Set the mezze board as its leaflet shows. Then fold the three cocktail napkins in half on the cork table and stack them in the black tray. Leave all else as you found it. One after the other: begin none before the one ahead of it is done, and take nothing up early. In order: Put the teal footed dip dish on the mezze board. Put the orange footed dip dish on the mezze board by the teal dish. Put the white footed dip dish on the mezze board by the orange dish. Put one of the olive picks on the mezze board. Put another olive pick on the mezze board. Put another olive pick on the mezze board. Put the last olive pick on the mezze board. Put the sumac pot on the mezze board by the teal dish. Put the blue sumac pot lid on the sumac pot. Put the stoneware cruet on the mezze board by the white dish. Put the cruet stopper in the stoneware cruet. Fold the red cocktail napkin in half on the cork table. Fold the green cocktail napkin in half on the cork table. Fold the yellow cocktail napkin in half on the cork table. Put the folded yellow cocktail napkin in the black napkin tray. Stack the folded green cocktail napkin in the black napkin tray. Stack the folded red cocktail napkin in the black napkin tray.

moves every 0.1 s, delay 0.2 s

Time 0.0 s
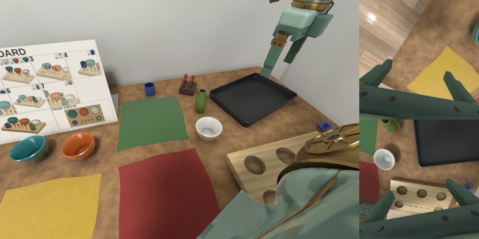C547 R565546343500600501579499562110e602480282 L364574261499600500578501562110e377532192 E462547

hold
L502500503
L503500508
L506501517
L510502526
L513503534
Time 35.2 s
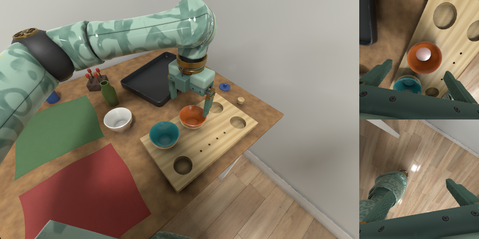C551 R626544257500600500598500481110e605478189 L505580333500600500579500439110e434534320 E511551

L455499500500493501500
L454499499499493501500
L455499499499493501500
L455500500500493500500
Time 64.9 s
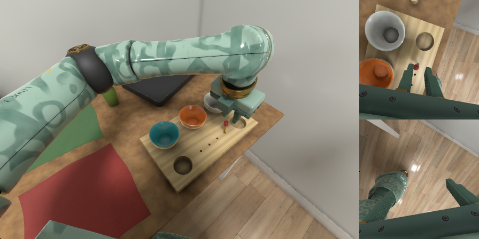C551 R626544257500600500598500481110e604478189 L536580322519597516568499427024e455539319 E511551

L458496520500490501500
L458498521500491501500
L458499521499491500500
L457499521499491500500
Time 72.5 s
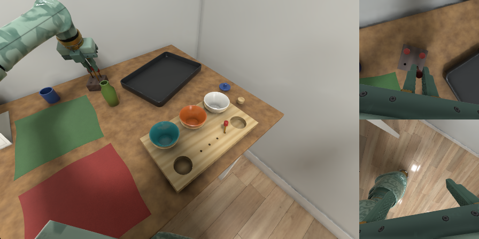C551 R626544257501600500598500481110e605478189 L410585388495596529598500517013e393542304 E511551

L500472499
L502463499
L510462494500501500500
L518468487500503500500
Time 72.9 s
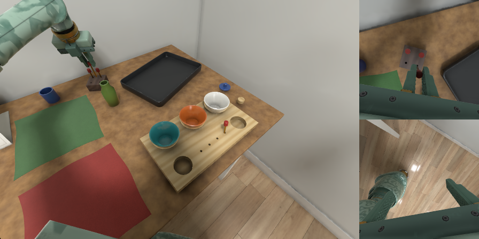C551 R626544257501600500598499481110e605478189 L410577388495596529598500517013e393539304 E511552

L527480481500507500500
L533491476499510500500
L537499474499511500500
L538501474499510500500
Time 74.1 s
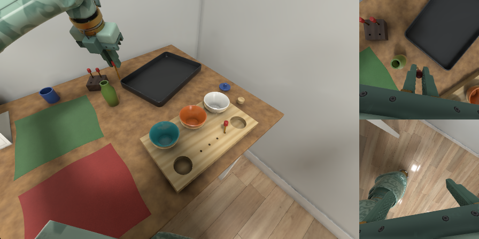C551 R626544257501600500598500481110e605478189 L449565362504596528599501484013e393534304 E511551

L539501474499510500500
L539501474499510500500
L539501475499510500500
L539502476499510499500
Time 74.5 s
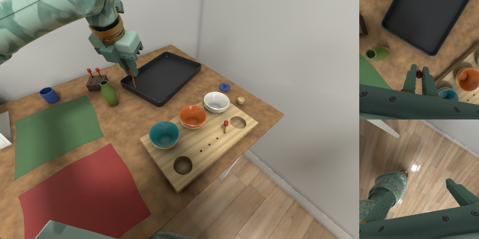C551 R626544257501600500598499481110e605478189 L465565351507596526595501470013e399532308 E511551

L540502477499510499500
L540502477500509500500
L540502478500508500500
L540502478500508499500e532502511
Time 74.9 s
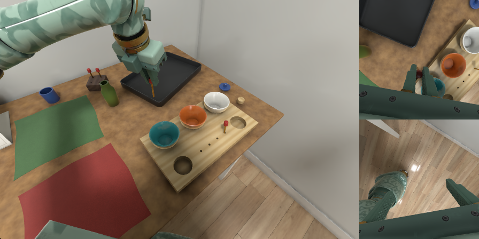C551 R626544257501600500598499481110e605478189 L482566341511597524590500456013e408531313 E511551

L540502479500509499500
L540503479500509499500
L541502479500509500500
L541503479500509500500
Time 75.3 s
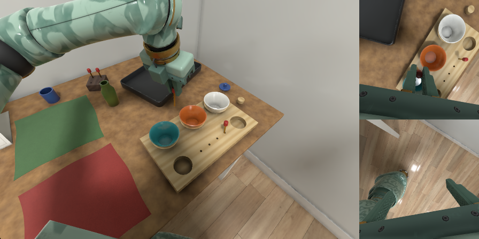C551 R626544257501600500598499481110e605478189 L499567333514596522584500445013e421531318 E511551

L541503480500509499500e538504503
L540504480500509499500e538507501
L538507481500509499500e536509500
L534514483500508499500e531514499
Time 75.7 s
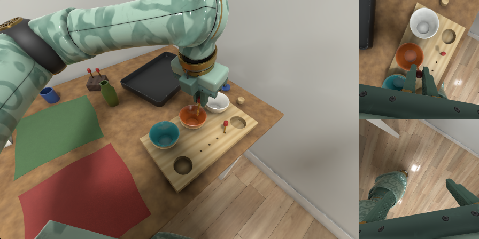C551 R626544257501600500598499481110e605478189 L516569324517596520576500435013e437531320 E511552

L522526488500505499500e520522498
L511533494e509527498
L503530498
L500522499
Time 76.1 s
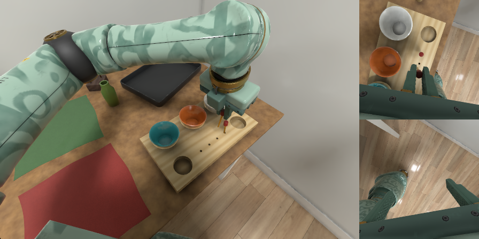C551 R626544257501600500598500481110e604478189 L530575318519596518569500427013e450536319 E511552

L499510500
hold
L500499500
hold
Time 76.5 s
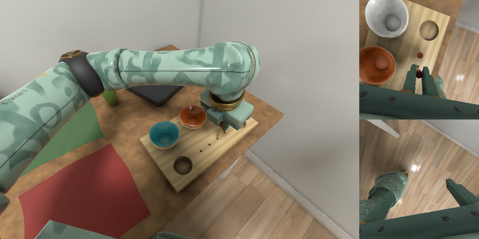C551 R626544257500600500598500481110e605478189 L531585317520596518568500427013e450544319 E511551

hold
L500500499501500500500
L500501498
L500502498501501499500
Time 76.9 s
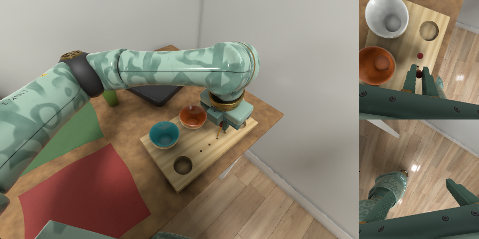C551 R626544257501600500598500481110e605478189 L531585317520596518568500427013e450544319 E511551

L500502498
L499502499
L499503499
L500504499
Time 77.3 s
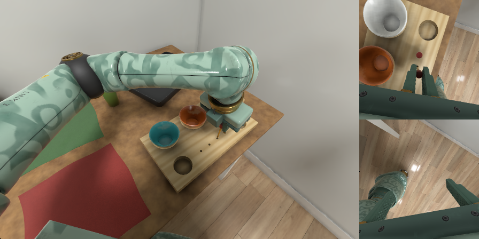C551 R626544257501600500598500481110e605478189 L531586317521596519568500426013e450545319 E511551

L500504500
L500503500
L499503500
L499504500
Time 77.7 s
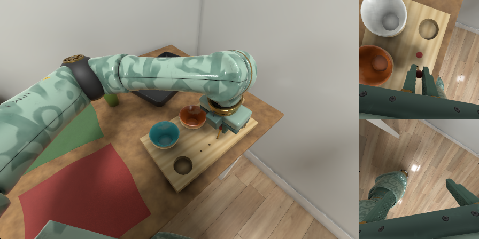C551 R626544257500600500598500481110e605478189 L531587317521596519568500426013e450546319 E511551

L500504500
L500505499
L500505499
L500506499
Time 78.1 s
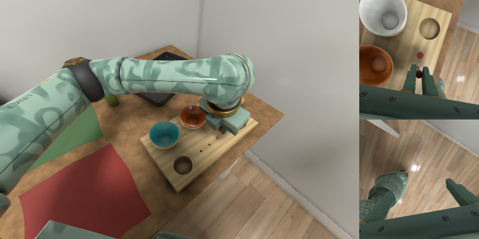C551 R626544257501600500598500481110e605478189 L531589317521596519568500426013e450547318 E511551

L500505500
L500505500
L499504500
hold
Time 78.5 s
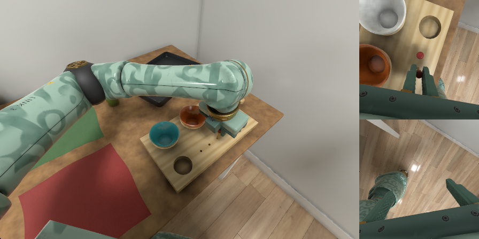C551 R626544257501600500598500481110e605478189 L531592317521596519568500426013e450549318 E511551

hold
hold
L500501500
L500500500
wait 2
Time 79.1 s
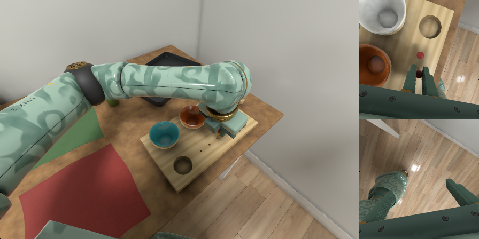C551 R626544257501600500598500481110e605478189 L531592317521596519568500426013e450549318 E511551

L499500500500500500511
hold
hold
L500499499
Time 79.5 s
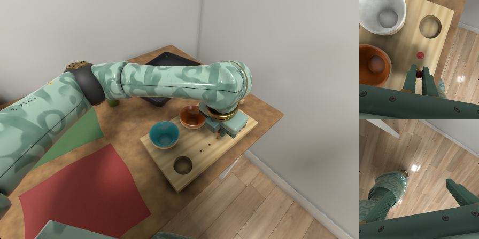C551 R626544257500600500598500481110e605478189 L531592317521596519568500426013e450549318 E511551

hold
hold
hold
hold
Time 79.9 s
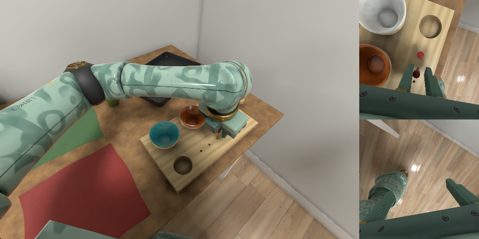C551 R626544257501600500598500481110e605478189 L531592317521596519568500426024e450549318 E511551

L500494500
L500487500
L500476500
L498468500e501478502
L492463504500499500500e495476503
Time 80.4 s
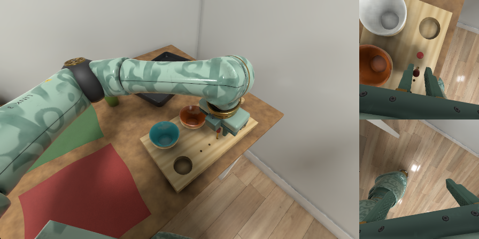C551 R626544257501600500598500481110e605478189 L531590317521596519568500426024e450547318 E511551

L484465510500497500500
L473477518500494501500
L465489523499491501500
L461496524499490501500
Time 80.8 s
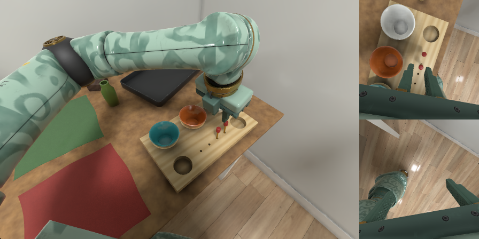C551 R626544257500600500598500481110e605478189 L527574319520596520570500428024e447537320 E511552

L460498525499490501500e464501498
L460499525499490501500
L460499525499491501500
L461498526500491501500
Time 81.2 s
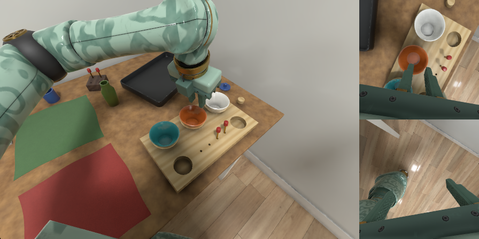C551 R626544257500600500598500481110e605478189 L510572330516596521579500439024e433535320 E511551

L461498525500491501500
L460498525500491501500
L460499525499491501500
L461499524499491501500e477504491
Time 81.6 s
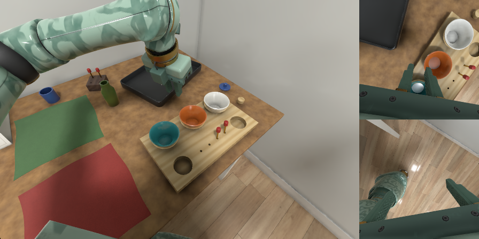C551 R626544257500600500598500481110e605478189 L494572340513597522587500450024e419535317 E511551

L460499524500491500500
L460499525500492500500
L460499525500491501500
L460499524501491501500
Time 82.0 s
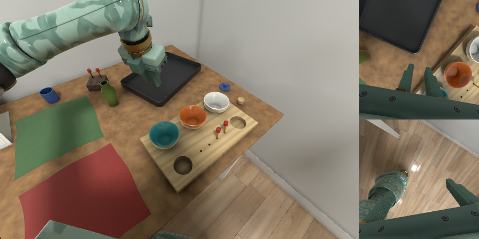C551 R626544257500600500598500481110e605478189 L477572351510597523592500462024e408536313 E511551

L460499524502491500500
L459499524501491500500
L459499524501491500500
L460499524501491500500
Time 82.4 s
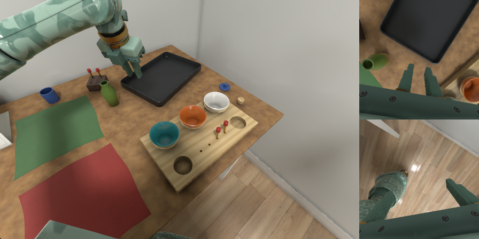C551 R626544257500600500598500481110e605478189 L460572361507597524596500474024e400537309 E511551

L460499523501491500500
L460499523501491501500
L460499524502492501500
L460499524502492500500
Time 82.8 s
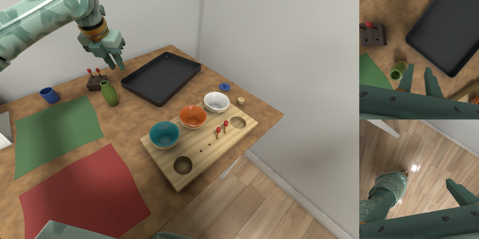C551 R626544257500600500598500481110e605478189 L443571371503597526599500486024e395537305 E511551

L459499523501491500500
L459499523501491500500
L460499524502491500500
L460499524502492501500
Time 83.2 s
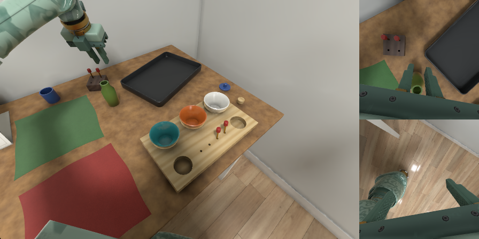C551 R626544257501600500598500481110e605478189 L425571381500596527600500499024e394537304 E511551

L460500524502492501500
L462503523502491500500
L465508521501492500500
L477519514501495501500
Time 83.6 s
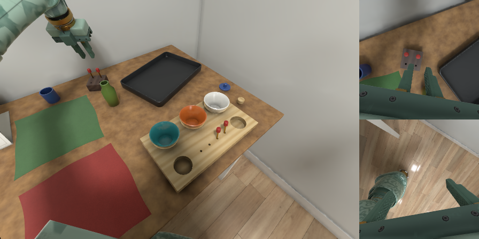C551 R626544257501600500598500481110e605478189 L408572391497596528599500511024e396537306 E511551

L490528507
L497526502
L499517500
L501507499
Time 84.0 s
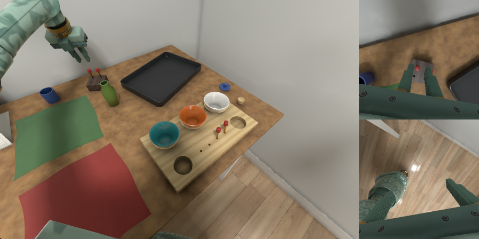C551 R626544257501600500598500481110e605478189 L400580396495596528599500517024e401539309 E511551

L501502500
hold
hold
L500499499
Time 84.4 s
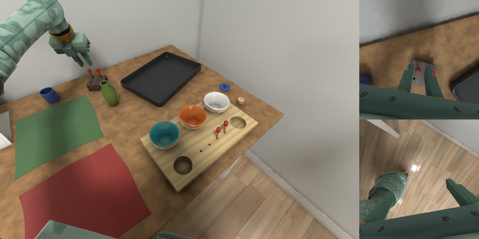C551 R626544257501600500598500481110e605478189 L400584396494596529599501517024e400541309 E511551

hold
L500500499
L500502500
L500505500
L500508499
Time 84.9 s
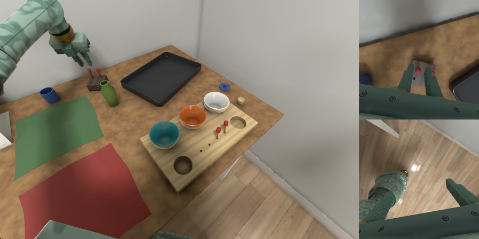C551 R626544257501600500598500481110e605478189 L400584396494596529599501517024e400541308 E511551

L500510499500500499500
L499512499
L500512499
L500511499
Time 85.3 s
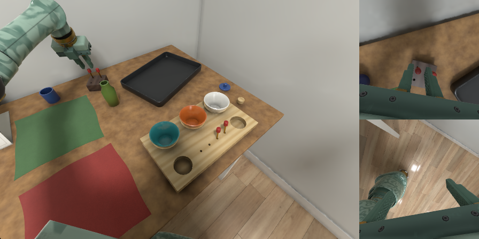C551 R626544257501600500598500481110e605478189 L400587396495596529599500517024e400542308 E511551

L500509499
L500506499
L500503500
hold
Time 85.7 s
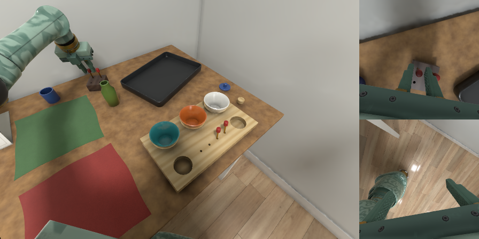C551 R626544257501600500598500481110e605478189 L400592396495596529599500517024e400545308 E511551

hold
hold
L500500499500500500497
L500500499500500500497
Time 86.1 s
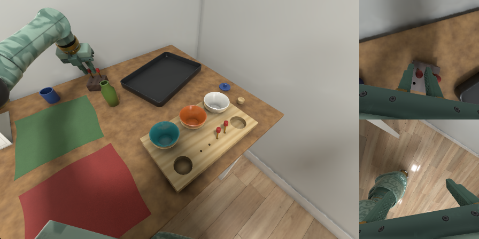C551 R626544257501600500598500481110e605478189 L400593396495596529599500517024e400545308 E511551

L500499499500500500497
hold
L499499500500500500497
hold
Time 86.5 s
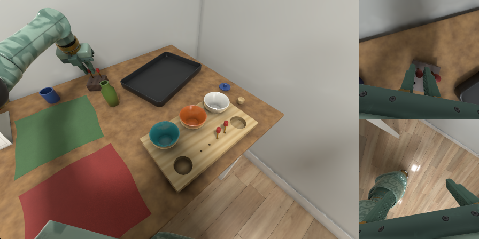C551 R626544257501600500598500481110e605478189 L400593395495596529599500517018e400545308 E511551

L500500500500500500497
hold
L500500499500500500497
hold
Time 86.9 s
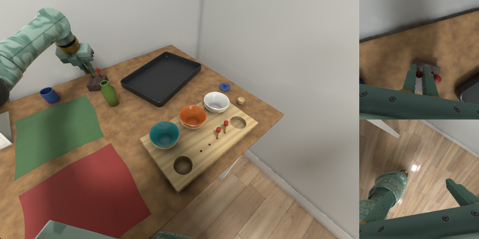C551 R626544257501600500598500481110e605478189 L400593396495596529599500517013e400545308 E511551

L500499500500500500497
L500499500500500500497
L500500500500500500497
L500500499500500500497
hold
L500499499500500500497
hold
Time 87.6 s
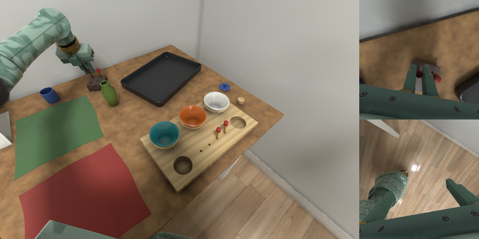C551 R626544257501600500598500481110e605478189 L400593396495596529599500517013e400545308 E511551

hold
L500497500
L500495500
L500492500
L500490500
L500488500
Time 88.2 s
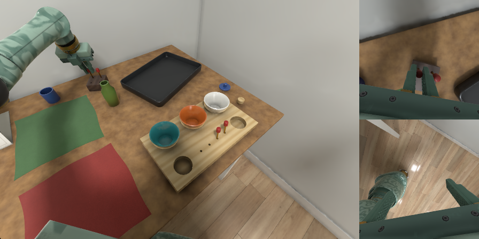C551 R626544257501600500598500481110e605478189 L400592396495596529599500517013e400545308 E511551

L500488499
L500489499
L500489500
L500491500
